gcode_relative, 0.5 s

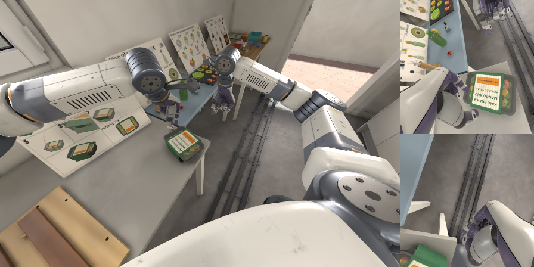R 528 -275 902, -18 54 -82, 26 -78 -57, 0, tips 21 44 80, 17 48 124, 6 43 74, -10 40 66, -22 39 59. L 472 -77 955, -22 13 -97, -82 51 25, 22, tips 15 -21 124, 15 -73 126, 6 -43 74, -10 -40 66, -22 -40 59. Base. Camera 121 -31 1303, 60 -26 -76, -40 -92 0

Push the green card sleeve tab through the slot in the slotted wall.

M2
